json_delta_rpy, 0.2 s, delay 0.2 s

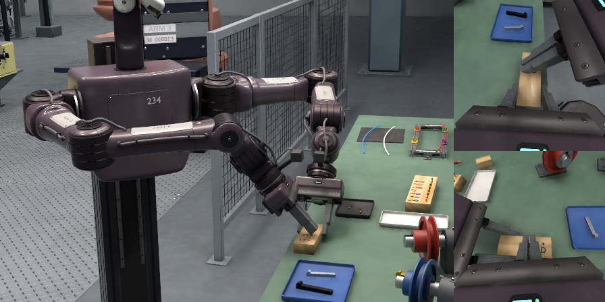R 533 268 896, 35 55 -76, 84 -54 0, 3. L 496 291 871, 50 -42 -75, -64 -77 0, 44. Camera 1913 -458 1526, -90 35 -28, 37 93 -3

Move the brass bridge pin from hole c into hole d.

{"right": {"position": {"x": -0.2, "y": 0.1, "z": 0.7}, "rotation": {"roll": 0.2, "pitch": -0.3, "yaw": 7.5}, "grip": 0.00}, "left": {"grip": 0.31}}
